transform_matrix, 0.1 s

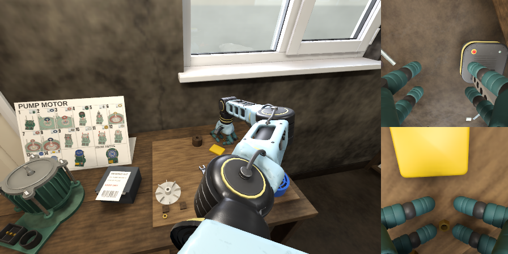R 138 -749 7, 1 0 -100, 94 -33 1, 18, tips 18 -17 110, 19 17 109, -19 17 109, -19 -17 109. L 303 399 242, 0 0 -100, 0 -100 0, 56, tips 19 36 131, 19 -36 131, -19 -37 131, -19 36 131. Base. Head -71 36. Camera 80 -84 576, 27 -76 -59, -94 -33 0
right matrix: 0.330 0.944 0.006 0.138 0.944 -0.330 -0.004 -0.749 -0.001 0.007 -1.000 0.007; gripper: 0.018; thumb: 0.018 -0.017 0.110; index: 0.019 0.017 0.109; middle: -0.019 0.017 0.109; ring: -0.019 -0.017 0.109
left matrix: 1.000 0.003 0.004 0.303 0.003 -1.000 -0.002 0.399 0.004 0.002 -1.000 0.242; gripper: 0.056; thumb: 0.019 0.036 0.131; index: 0.019 -0.036 0.131; middle: -0.019 -0.037 0.131; ring: -0.019 0.036 0.131
base: 0.000 0.000 0.000
head: -1.233 0.626

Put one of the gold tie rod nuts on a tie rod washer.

right matrix: 0.330 0.944 0.005 0.138 0.944 -0.330 -0.002 -0.749 0.000 0.006 -1.000 0.007; gripper: 0.011; thumb: 0.018 -0.012 0.110; index: 0.019 0.012 0.109; middle: -0.019 0.012 0.110; ring: -0.019 -0.012 0.109
left matrix: 1.000 0.003 0.003 0.302 0.003 -1.000 -0.003 0.399 0.003 0.003 -1.000 0.242; index: 0.019 -0.037 0.131
head: -1.232 0.626
